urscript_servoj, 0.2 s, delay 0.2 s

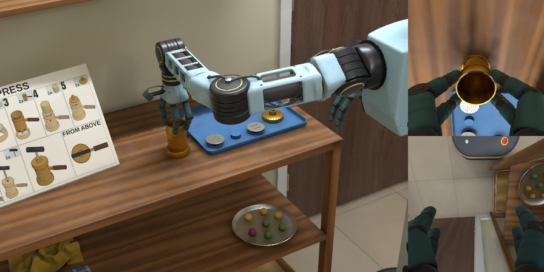R joints 22 9 -39 104 23 -115 -45, 405 -65 -25, 0 0 -100, 0 100 0, 112, tips 19 -66 131, 19 66 131, -19 66 131, -19 -66 131. L joints 38 82 -35 85 -97 93 5, 426 534 98, 0 0 -100, 100 9 0, 38, tips 20 27 130, 19 -28 130, -19 -26 130, -19 26 130. Torso joints 647. Base. Camera -991 1034 948, 79 -33 -51, -41 -91 -5
servoj([0.3919, 0.1488, -0.6819, 1.8138, 0.3933, -2.0098, -0.7847]) # right
rq_move(0) # right
set_thumb([0.019, -0.066, 0.131]) # right
set_index([0.019, 0.066, 0.131]) # right
set_middle([-0.019, 0.066, 0.131]) # right
set_ring([-0.019, -0.066, 0.131]) # right
servoj([0.6699, 1.4300, -0.6154, 1.4860, -1.6892, 1.6199, 0.0845]) # left
rq_move(168) # left
set_thumb([0.020, 0.027, 0.130]) # left
set_index([0.019, -0.028, 0.130]) # left
set_middle([-0.019, -0.026, 0.130]) # left
set_ring([-0.019, 0.026, 0.130]) # left
set_torso([0.647])
set_base([0.000, 0.000, 0.0000])

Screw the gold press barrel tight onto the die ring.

servoj([0.3995, 0.1425, -0.6833, 1.8028, 0.3931, -2.0115, -0.7850]) # right
servoj([0.6636, 1.4177, -0.6332, 1.4710, -1.6964, 1.5986, -0.8169]) # left
rq_move(202) # left
set_thumb([0.019, 0.003, 0.121]) # left
set_index([0.019, 0.010, 0.114]) # left
set_middle([-0.019, 0.009, 0.114]) # left
set_ring([-0.019, -0.008, 0.115]) # left
set_torso([0.645])
set_base([0.000, 0.000, -0.0003])
